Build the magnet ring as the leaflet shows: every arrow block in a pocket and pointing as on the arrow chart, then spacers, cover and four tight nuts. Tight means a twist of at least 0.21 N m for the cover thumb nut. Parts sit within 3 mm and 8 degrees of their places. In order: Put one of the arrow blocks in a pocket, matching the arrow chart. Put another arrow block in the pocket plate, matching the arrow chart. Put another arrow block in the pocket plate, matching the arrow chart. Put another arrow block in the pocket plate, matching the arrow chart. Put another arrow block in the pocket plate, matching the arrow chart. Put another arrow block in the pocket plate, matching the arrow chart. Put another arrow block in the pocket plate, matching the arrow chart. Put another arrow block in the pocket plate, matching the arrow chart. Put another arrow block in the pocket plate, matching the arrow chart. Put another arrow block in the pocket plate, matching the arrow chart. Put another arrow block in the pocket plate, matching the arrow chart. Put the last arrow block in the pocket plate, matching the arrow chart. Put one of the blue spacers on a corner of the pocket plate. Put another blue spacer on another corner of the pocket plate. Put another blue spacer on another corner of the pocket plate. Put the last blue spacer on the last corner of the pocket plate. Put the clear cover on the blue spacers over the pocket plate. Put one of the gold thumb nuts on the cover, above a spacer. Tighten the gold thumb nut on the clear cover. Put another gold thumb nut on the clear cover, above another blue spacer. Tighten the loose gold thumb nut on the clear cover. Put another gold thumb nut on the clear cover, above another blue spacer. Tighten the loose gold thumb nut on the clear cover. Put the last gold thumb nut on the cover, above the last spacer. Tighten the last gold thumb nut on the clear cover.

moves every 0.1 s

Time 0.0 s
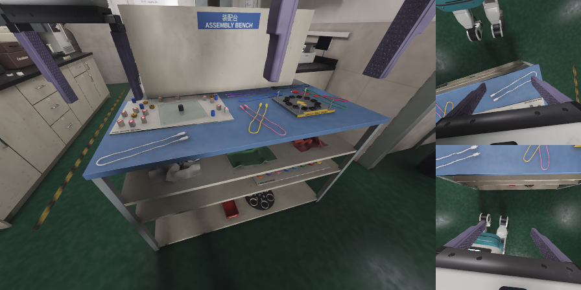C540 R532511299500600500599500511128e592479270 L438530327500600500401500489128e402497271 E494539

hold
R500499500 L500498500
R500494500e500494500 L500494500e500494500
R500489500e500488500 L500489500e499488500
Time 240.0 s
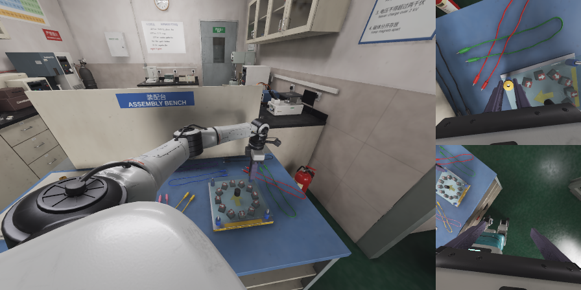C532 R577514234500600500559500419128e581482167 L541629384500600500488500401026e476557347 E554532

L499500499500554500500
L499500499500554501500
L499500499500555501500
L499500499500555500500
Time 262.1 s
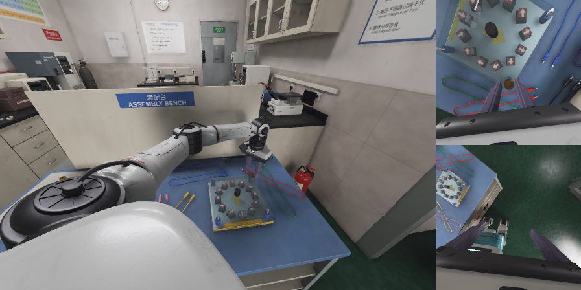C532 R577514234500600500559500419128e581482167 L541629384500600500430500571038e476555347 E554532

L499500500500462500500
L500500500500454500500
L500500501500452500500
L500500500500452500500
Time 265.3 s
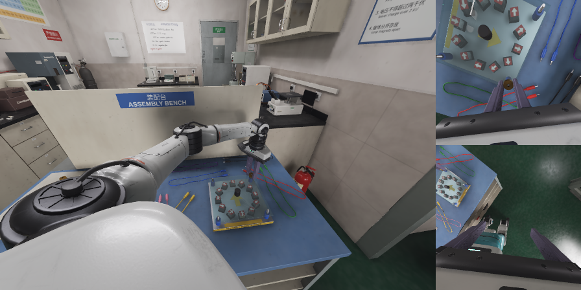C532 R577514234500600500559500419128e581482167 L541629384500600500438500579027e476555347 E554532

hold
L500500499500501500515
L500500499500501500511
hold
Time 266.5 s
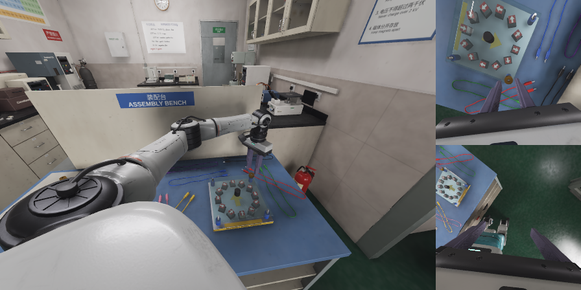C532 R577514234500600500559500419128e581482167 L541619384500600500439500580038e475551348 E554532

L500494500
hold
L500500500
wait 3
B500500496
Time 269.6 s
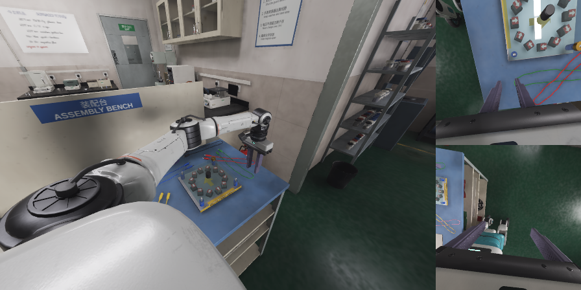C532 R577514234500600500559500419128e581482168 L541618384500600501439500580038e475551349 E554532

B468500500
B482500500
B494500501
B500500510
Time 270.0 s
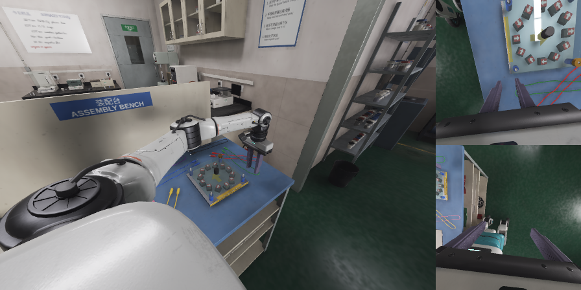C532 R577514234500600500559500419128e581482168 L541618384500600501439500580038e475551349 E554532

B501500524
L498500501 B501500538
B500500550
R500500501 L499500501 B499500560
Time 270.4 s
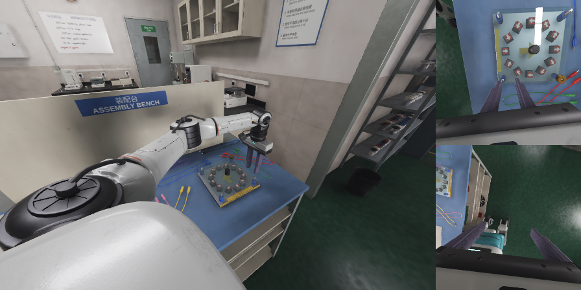C532 R577514234500600500559500419128e581482167 L541618385500600501439499580038e475551348 E554532

R500500501 L499500500 B499500567
B500500570
L499500500 B500500570
B500500567
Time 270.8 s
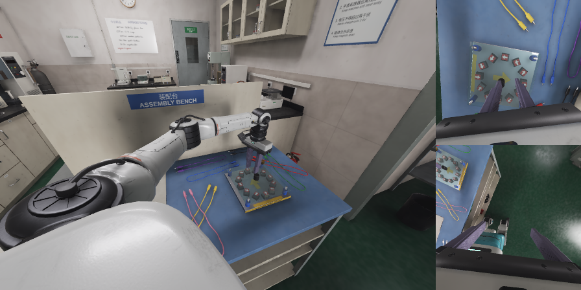C532 R577514234500600500559500419128e581481168 L540618385500600501439500580038e474551348 E554532

R500500500 B500500561
B500500552
B500500540
L501500499 B500500527
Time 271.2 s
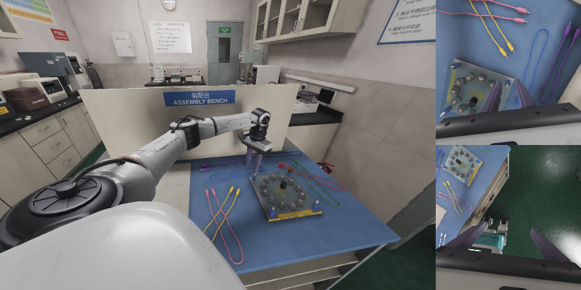C532 R577514234500600500559500419128e581481168 L540618384500600500439500580038e474551348 E554532

L502500499 B500500512
R501500498 L502500499
hold
R500500499
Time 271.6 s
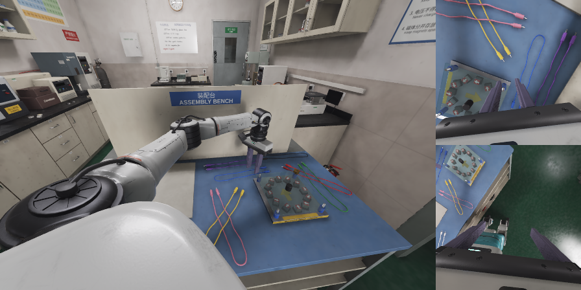C532 R577514234500600500559500419128e581482167 L541618384500600500439500580038e475551348 E554532

hold
hold
hold
L493500499500496500503
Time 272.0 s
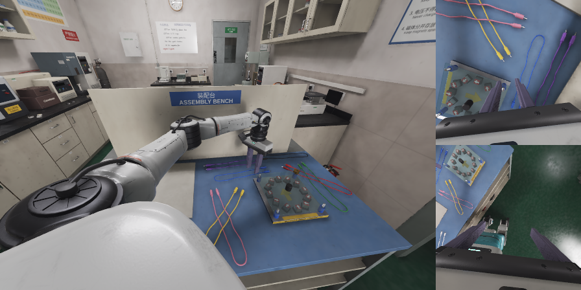C532 R577514234500600500559500419128e581482167 L541618384500600500439500580038e475551348 E554532

L483500498500492500500
L468500496500485500500
L456501494500478500500
L448501493499474500500
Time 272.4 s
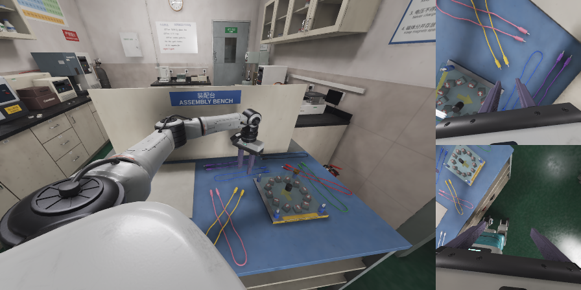C532 R577514234500600500559500419128e581482167 L528618383500600501423499564041e460551350 E554532

L445501493499473500500
L444500493499472500500
L443500492499472500500
L443501492499472500500
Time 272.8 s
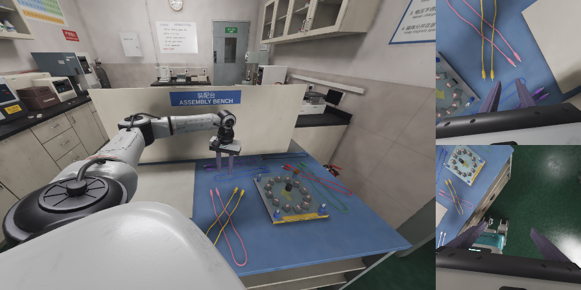C532 R577514234500600500559500419128e581482167 L503619379500600501404500527041e435548346 E554532

L444501493499472500500
L445500492499472500500
L444500492499472500500
L444500493499472501500
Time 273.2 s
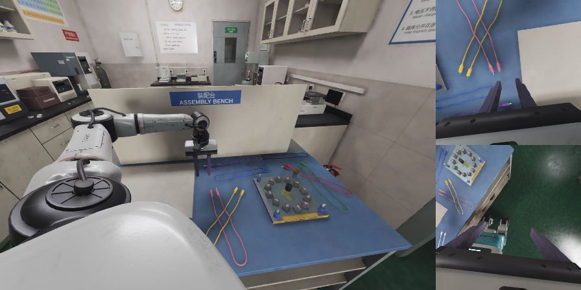C532 R577514234500600500559500419128e581482167 L479619376500600501401500484041e415540337 E554532

L444500493499472501500
L445501492499473500500e469481470
L445501492500473500500e471484468
L444500493500472500500e475485468
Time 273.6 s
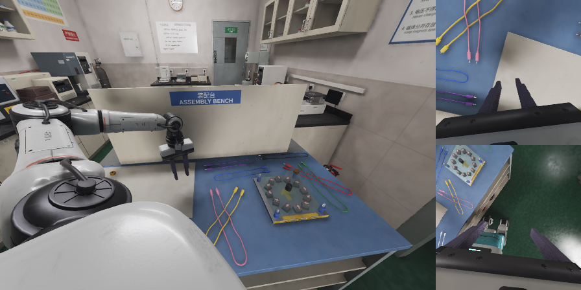C532 R577514234500600500559500419128e581482167 L454619373500600501417500444041e401531323 E554532

L444500493499472500500e479485469
L444500493499473500500e482487470
L445501493500473500500e485488471
L445501492500472500500e487490472
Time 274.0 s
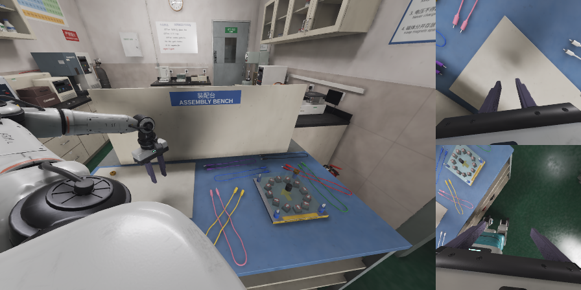C532 R577514234500600500559500419128e581482167 L432619370500600500443500418041e392525309 E554532

L444500492500472501500e489492474
L444500493500473501500
L444500493500473500500
L444500493500472500500
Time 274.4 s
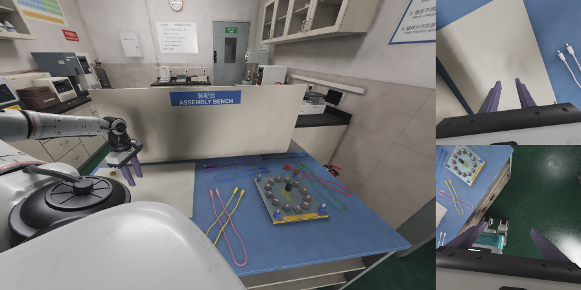C532 R577514234500600500559500419128e581482167 L404619366500600500488500401041e388522299 E554532

L445501493500472500500e495501486
L445501493500473501500e496503490
L444500493500473501500e497504494
L444500493500472500500e497507496
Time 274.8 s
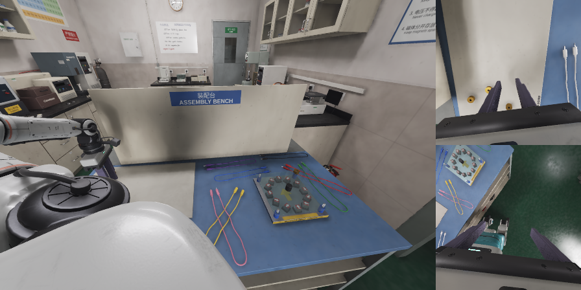C532 R577514234500600500559500419128e581482167 L380619363500600500530500405041e387523294 E554532

L445501493500472500500e498509499
L446502493500474501500e499511504
L449505493500475501500
L462515495500481501500
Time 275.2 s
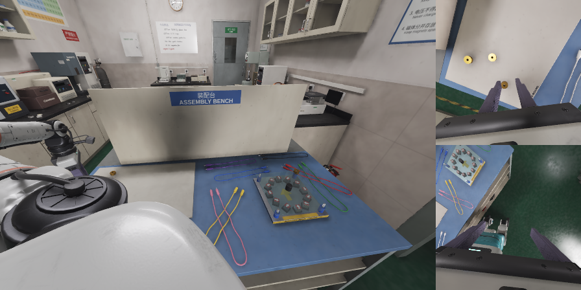C532 R577514234500600500559500419128e581482167 L356620360501600500566499425041e386529295 E554532

L476523498500488501500
L488522500
L496516500500499501500
L500508500
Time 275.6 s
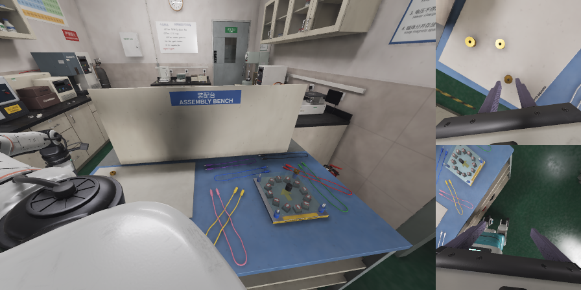C532 R577514234500600500559500419128e581482167 L349629359501600500574499433041e386536299 E554532

hold
hold
hold
L500505500
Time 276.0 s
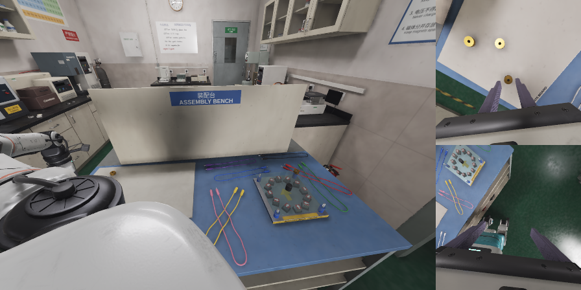C532 R577514234500600500559500419128e581482167 L350630359500600500574500433041e386536299 E554532

L500510500
L500516501
L500518501
L500515501
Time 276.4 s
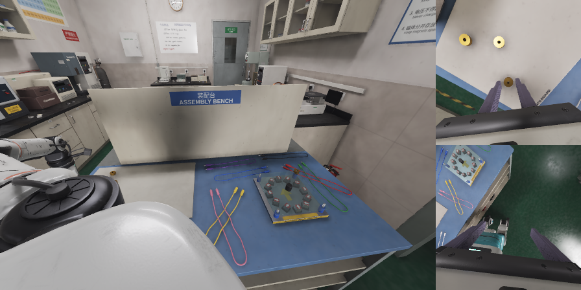C532 R577514234500600500559500419128e581482167 L350636359500600500574500433041e387540301 E554532

L500510500
L500505500
L500502500
hold
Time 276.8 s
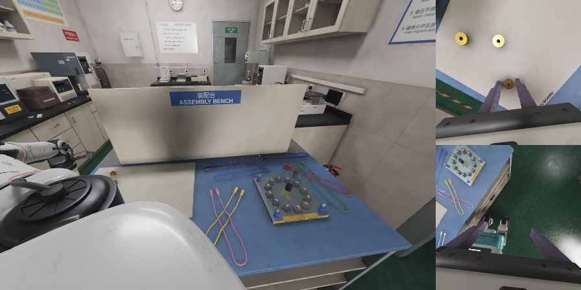C532 R577514234500600500559500419128e581482167 L349639359500600500574500433041e387542302 E554532

L500500500500499500460
hold
hold
hold
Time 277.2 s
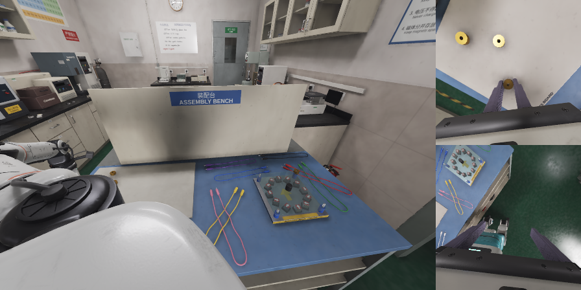C532 R577514234500600500559500419128e581482167 L349639359500600500575500433027e387542302 E554532

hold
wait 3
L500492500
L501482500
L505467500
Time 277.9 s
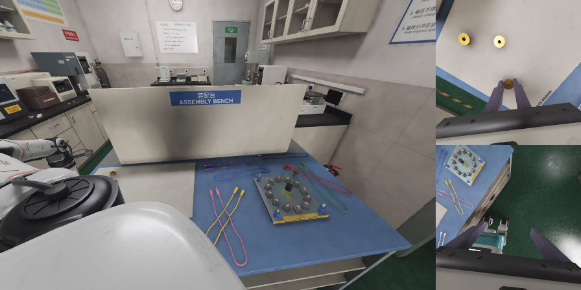C532 R577514234500600500559500419128e581482167 L350635359500600500575500433027e387539301 E554532

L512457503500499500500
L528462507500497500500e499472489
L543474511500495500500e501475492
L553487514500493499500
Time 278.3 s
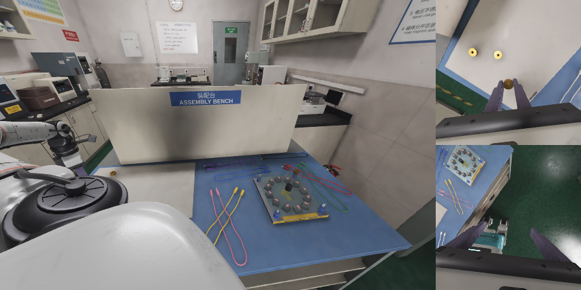C532 R577514234500600500559500419128e581481167 L358621362499600500577501436027e387526296 E554532

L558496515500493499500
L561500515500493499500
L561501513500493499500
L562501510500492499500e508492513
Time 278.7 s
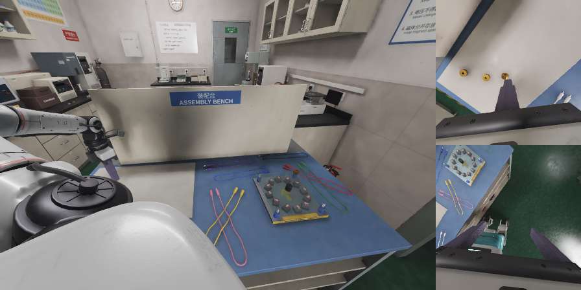C532 R577514234500600500559500419128e581482167 L384619368499600500583501445000e390519301 E554532

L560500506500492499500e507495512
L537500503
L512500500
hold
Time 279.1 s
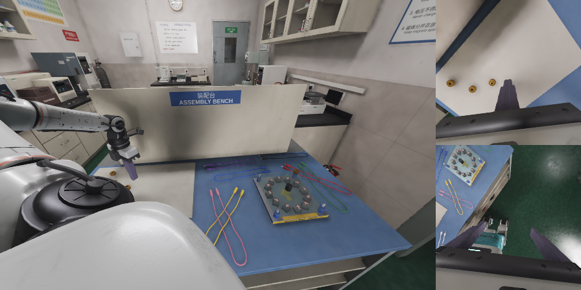C532 R577514234500600500559500419128e581482167 L404619370499600500587501452000e392517304 E554532

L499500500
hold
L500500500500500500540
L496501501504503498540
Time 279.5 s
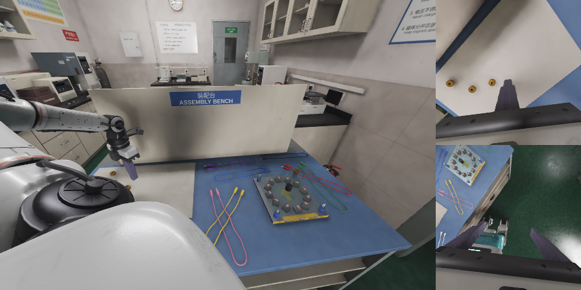C532 R577514234500600500559500419128e581482167 L404619370500600500587500452000e392517304 E554532

L491503504510506494540
L486505505515510490540
L483506506518513487536
L482506507519513485500
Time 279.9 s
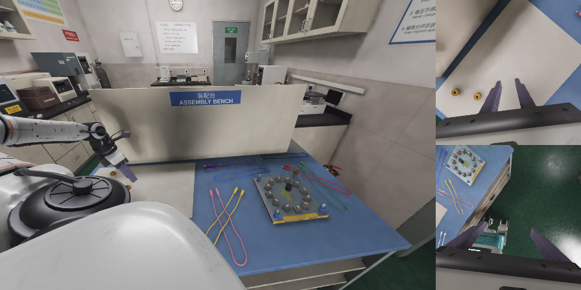C532 R577514234500600500559500419128e581482167 L398621372515597519580500440042e386523291 E554532

L482505506518513485500
L483506505517513484500
L484507504516514483500
L486512503514512485500
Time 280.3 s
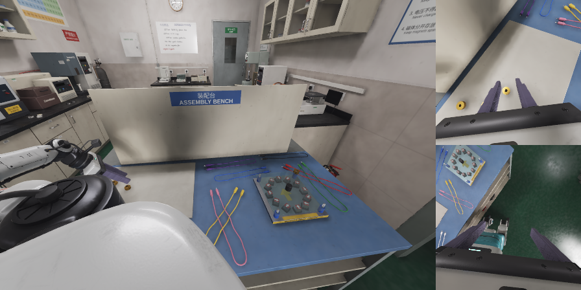C532 R577514234500600500559500419128e581482167 L391623375544582537566499425042e382547281 E554532

L489519502511510488500
L494520501507506492500
L498516501
L499509500
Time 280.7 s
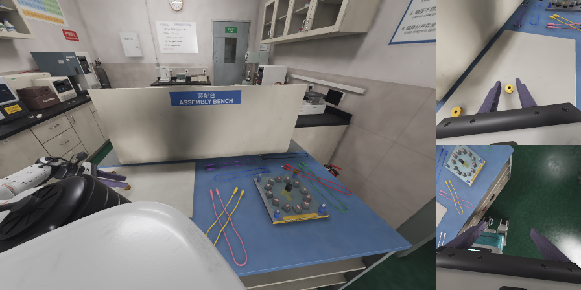C532 R577514234500600500559500419128e581482167 L388631375558570541558500419042e386561285 E554532

L499503500500500501500
hold
hold
L500500500
hold
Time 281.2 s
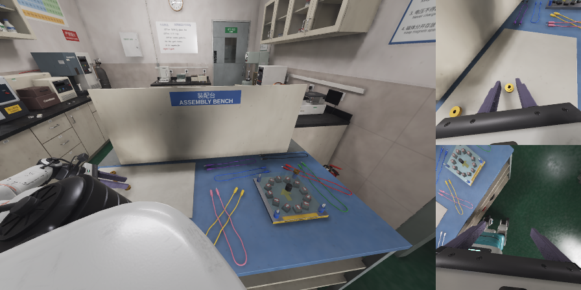C532 R577514234500600500559500419128e581482167 L388632375558571541558500419042e386561286 E554532

L500502500
L500507500
L500511500
L499512499
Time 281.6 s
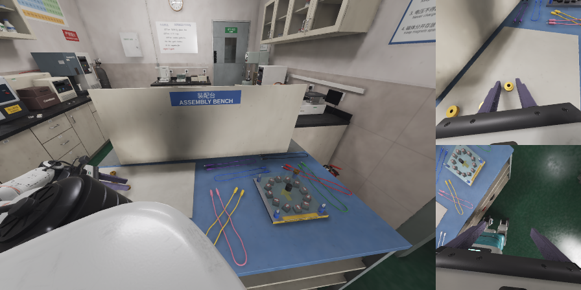C532 R577514234500600500559500419128e581482167 L388635375558571541558500419042e386563286 E554532

L500511499
L500506500
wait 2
L500500500500500500460
L500500500500500500460
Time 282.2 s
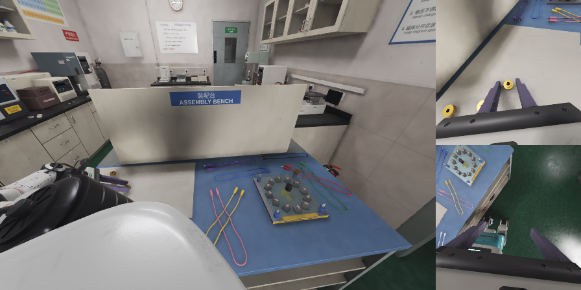C532 R577514234500600500559500419128e581482167 L388638375557571541558500419042e387564287 E554532

L500500500500500500460
hold
L500500500500500500473
hold
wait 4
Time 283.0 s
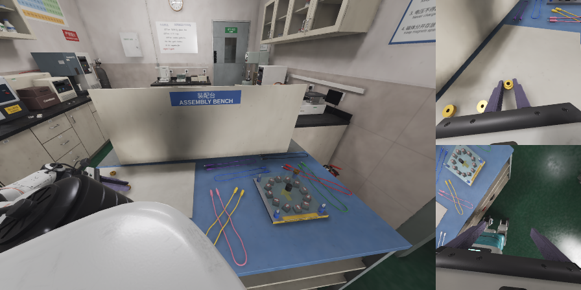C532 R577514234500600500559500419128e581482167 L388638375558570542558500419026e387564287 E554532

L500494500499500501500
L500488500497500504500
L500487500492500511500e492475498
L501488501488500517500
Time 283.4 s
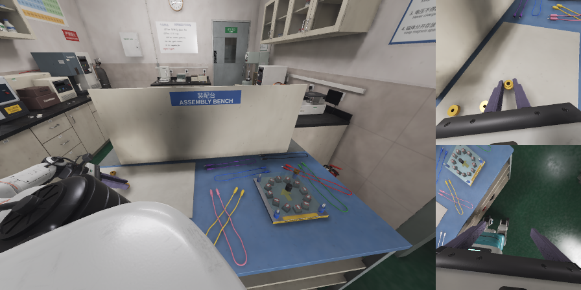C532 R577514234500600500559500419128e581482167 L387634375551578537559500419026e385558286 E554532

L501492501485500520500
L501497500484500521500
L501500501485500521500
L500500501485500522500
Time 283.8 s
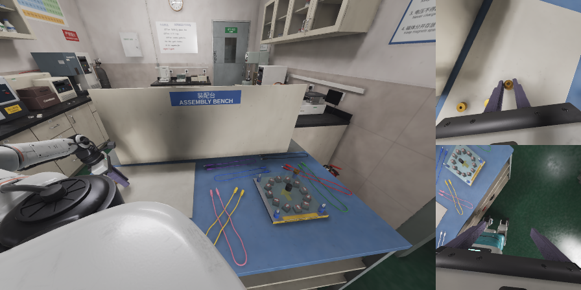C532 R577514234500600500559500419128e581482167 L388632375523596516559500419026e385539296 E554532

L500501500484500522500
L501502500484500521500e521483541
L500502500485500521500
L499501500485500522500
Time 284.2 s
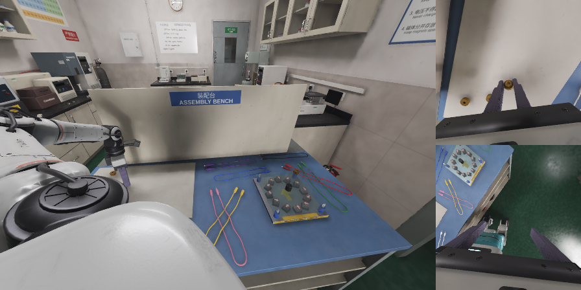C532 R577514234500600500559500419128e581482167 L388633375491599493559499419026e394530314 E554532

L500501500485500522500
L500501500484500522500
L499503500484501522500
L499506500485501521500
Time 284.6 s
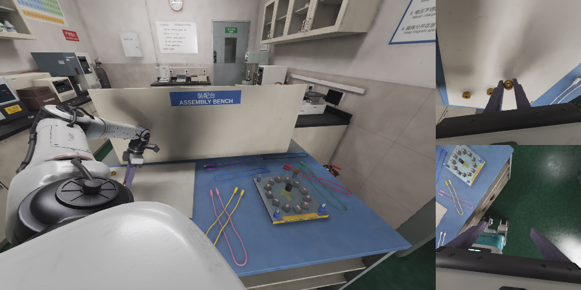C532 R577514234500600500559500419128e581482167 L388633375459586470558499419026e408537331 E554532

L500507500488500518500
L500507499491500514500
L500507500495501508500
L500506500
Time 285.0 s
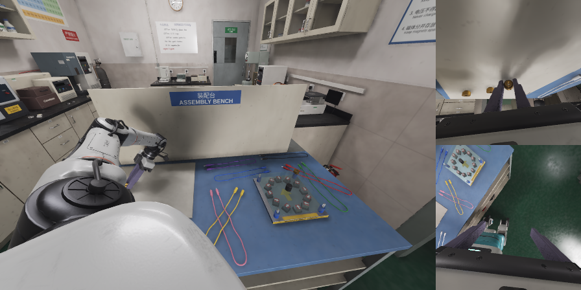C532 R577514234500600500559500419128e581482167 L388636375443571459559500419026e421548340 E554532

L500503500
L500501500
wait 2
L500500500500500500518
hold
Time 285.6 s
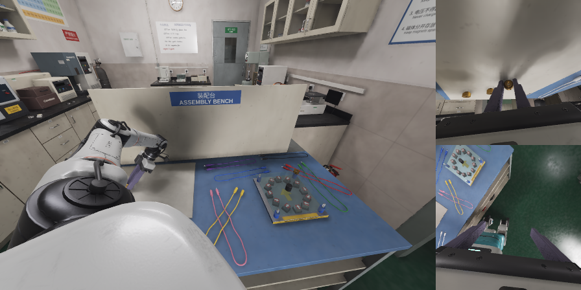C532 R577514234500600500559500419128e581482167 L388638375442570459558500419026e422549340 E554532

hold
hold
hold
hold
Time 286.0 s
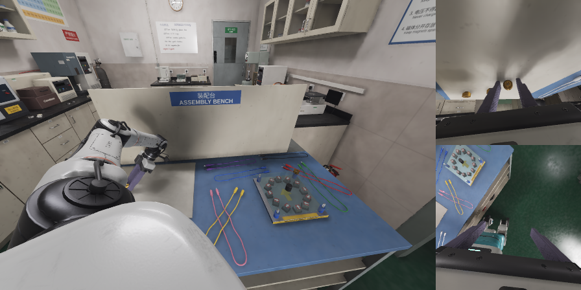C532 R577514234500600500559500419128e581482167 L388638375442570459558500419044e422549340 E554532

L499497499501499498500
L498492498504499494500
L497490498509500488500
L498491499514500481500
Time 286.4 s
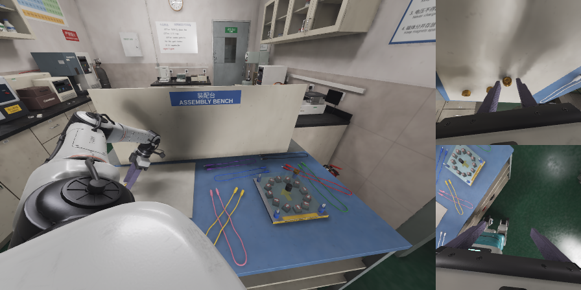C532 R577514234500600500559500419128e581482167 L387635374452581466558500419044e414542336 E554532

L499494499516499477500e458468462
L500497500516499476500e462478459
L500500500516500476500
L499500500517500477500
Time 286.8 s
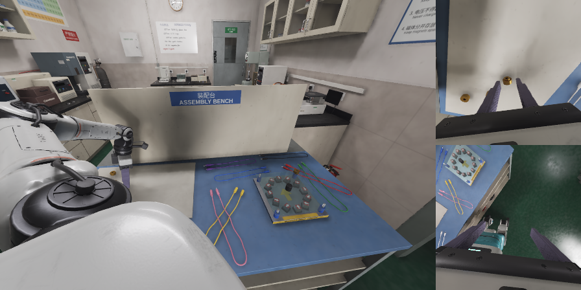C532 R577514234500600500559500419128e581482167 L387633374481597486559500419044e397531319 E554532

L500500500517500476500
L500500500517500476500e475513456
L500500500517500476500
L500500500517500476500
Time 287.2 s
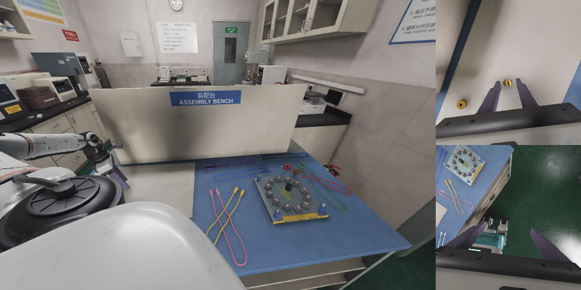C532 R577514234500600500559500419128e581482167 L387633374521597515559500419044e386535299 E554532

L500500500517500477500
L500501500516500477500
L500501500515500478500
L500501499514500481500
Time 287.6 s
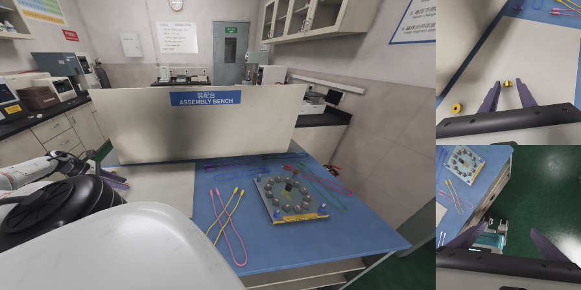C532 R577514234500600500559500419128e581482167 L387633374551578537559499419044e384553287 E554532

L501501499510500487500
hold
hold
hold
